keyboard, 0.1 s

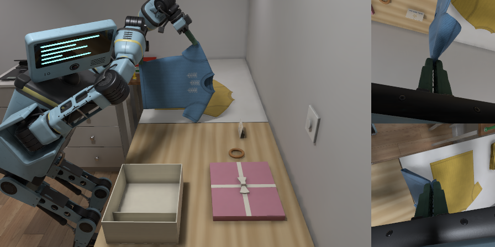R -223 447 1368, -6 87 49, 3 -49 87, 4. L 24 369 1365, 57 82 -2, 3 0 100, 4. Base. Camera 1581, -2 50 87, 100 4 0

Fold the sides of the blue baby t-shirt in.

R> d1 L> x1
